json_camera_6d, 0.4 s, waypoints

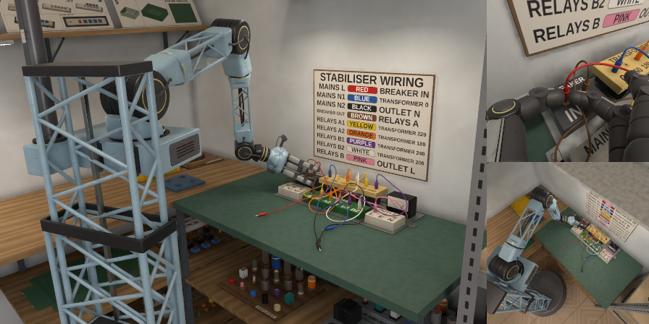R 261 26 1869, 93 30 23, 14 30 -94, 3, tips 0 -17 160, 30 95 176, 0 10 161, -30 105 172. Camera 1505, -5 -96 -29
{"arm": {"position": [0.261, 0.026, 1.869], "rotation": [0.352, -0.906, -0.235, 0.135, 0.298, -0.945], "gripper": 0.003, "thumb": [0.000, -0.017, 0.160], "index": [0.030, 0.095, 0.176], "middle": [0.000, 0.010, 0.161], "ring": [-0.030, 0.105, 0.172]}}

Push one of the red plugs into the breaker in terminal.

{"arm": {"position": [0.267, 0.024, 1.870], "rotation": [0.348, -0.911, -0.220, 0.079, 0.262, -0.962], "gripper": 0.009, "thumb": [0.000, -0.020, 0.159], "index": [0.030, 0.096, 0.175], "middle": [0.000, 0.014, 0.161], "ring": [-0.030, 0.101, 0.175]}}
